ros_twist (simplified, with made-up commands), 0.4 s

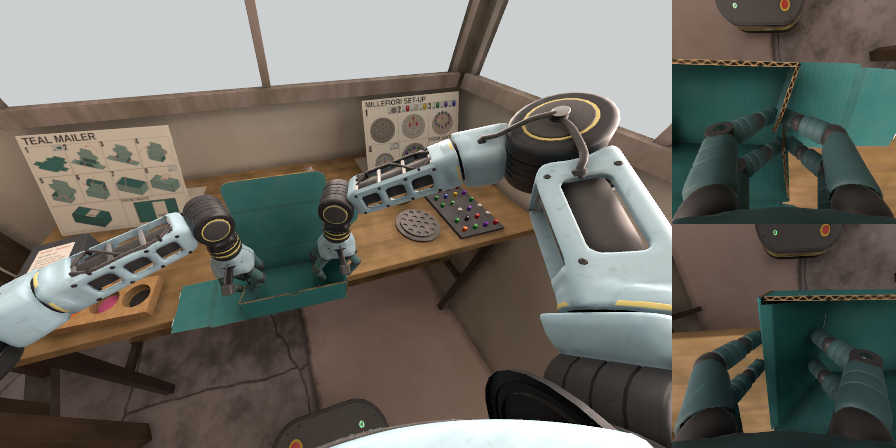R 435 -103 854, 0 2 -100, 4 100 2, 48, tips 18 -28 131, 19 36 132, -19 36 131, -19 -29 131. L 448 118 856, 0 -1 -100, 2 100 -1, 0, tips 18 0 126, 19 -13 128, -19 -6 126, -19 7 128. Base. Camera 127 -22 1352, 67 -18 -72, -26 -97 0

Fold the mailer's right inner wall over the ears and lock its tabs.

right_twist: {linear: {x: -0.001, y: -0.013, z: -0.030}, angular: {x: -0.08, y: 0.00, z: 0.00}}
right_gripper: {position: 0.041}
right_thumb: {thumb_x: 0.000, thumb_y: 0.014, thumb_z: 0.000}
right_index: {index_x: 0.000, index_y: 0.000, index_z: 0.000}
right_middle: {middle_x: 0.000, middle_y: 0.000, middle_z: 0.000}
right_ring: {ring_x: 0.000, ring_y: 0.010, ring_z: 0.000}
left_twist: {linear: {x: 0.000, y: 0.000, z: 0.000}, angular: {x: 0.00, y: 0.00, z: 0.00}}
left_gripper: {position: 0.000}
left_thumb: {thumb_x: 0.000, thumb_y: 0.000, thumb_z: 0.000}
left_index: {index_x: 0.000, index_y: 0.000, index_z: 0.000}
left_middle: {middle_x: 0.000, middle_y: 0.000, middle_z: 0.000}
left_ring: {ring_x: 0.000, ring_y: 0.000, ring_z: 0.000}
cmd_vel: {linear: {x: 0.000, y: 0.000}, angular: {z: 0.000}}
